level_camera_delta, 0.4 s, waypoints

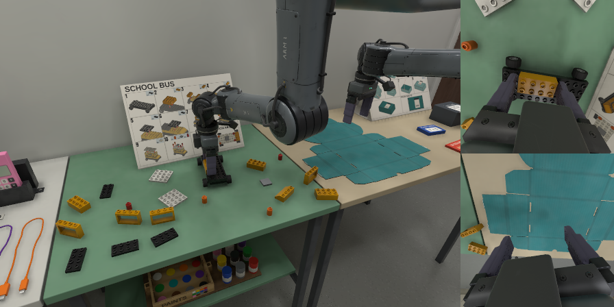R 445 383 895, 0 100 0, 80 0 60, 94. L -71 501 765, 0 100 0, -24 0 97, 72. Base. Camera 1332, 0 51 86, 100 0 0

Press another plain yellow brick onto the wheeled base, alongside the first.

R500500500 L500495500500500500505
